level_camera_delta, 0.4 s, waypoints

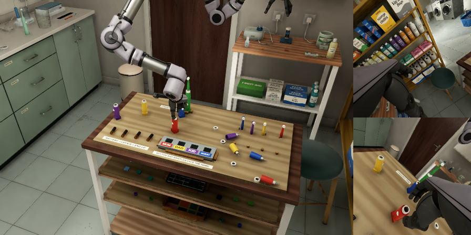R -7 826 1200, 0 100 0, 18 0 98, 43, tips 15 18 124, 23 76 126, 5 76 125, -11 40 66, -27 37 60. L 546 492 1681, 0 100 0, -93 0 36, 96, tips 15 12 123, 26 -105 124, 5 -106 125, -16 -106 122, -40 -102 103. Base. Camera 953, 0 58 82, 100 0 0

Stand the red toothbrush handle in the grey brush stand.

R499513500500500500499t500501500i500499500m500500501r500500500l500500500 B500500500
